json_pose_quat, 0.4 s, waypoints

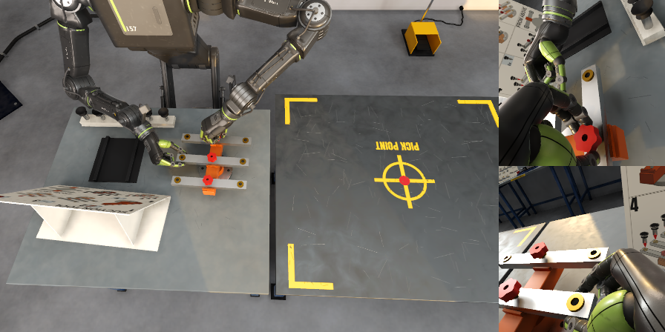R 431 107 81, 2 84 -54, 100 -3 -1, 13, tips 16 26 124, 17 65 125, 6 45 63, -10 43 56, -22 42 51. L 352 220 104, 1 0 -100, -28 96 0, 26, tips 16 -25 124, 24 -67 125, 6 -65 125, -10 -41 64, -21 -39 58. Base. Camera 897 385 965, -45 -4 -89, -5 100 -3
{"right": {"position": [0.431, 0.107, 0.081], "rotation": [0.336, -0.630, -0.612, -0.341], "gripper": 0.013, "thumb": [0.016, 0.026, 0.124], "index": [0.017, 0.065, 0.125], "middle": [0.006, 0.045, 0.063], "ring": [-0.010, 0.043, 0.056], "little": [-0.022, 0.042, 0.051]}, "left": {"position": [0.352, 0.220, 0.104], "rotation": [0.007, -0.142, 0.990, 0.001], "gripper": 0.026, "thumb": [0.016, -0.025, 0.124], "index": [0.024, -0.067, 0.125], "middle": [0.006, -0.065, 0.125], "ring": [-0.010, -0.041, 0.064], "little": [-0.021, -0.039, 0.058]}, "base": [0.000, 0.000, 0.000]}

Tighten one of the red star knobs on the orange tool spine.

{"right": {"rotation": [0.337, -0.630, -0.612, -0.340], "gripper": 0.000, "thumb": [0.020, 0.060, 0.110], "index": [0.021, 0.032, 0.110], "middle": [0.006, 0.045, 0.062], "ring": [-0.011, 0.043, 0.055], "little": [-0.021, 0.041, 0.052]}, "left": {"position": [0.351, 0.218, 0.104], "rotation": [0.009, 0.215, 0.977, 0.001], "gripper": 0.011, "thumb": [0.016, -0.037, 0.121], "index": [0.023, -0.059, 0.123], "middle": [0.006, -0.060, 0.123], "ring": [-0.010, -0.041, 0.061], "little": [-0.020, -0.040, 0.055]}}
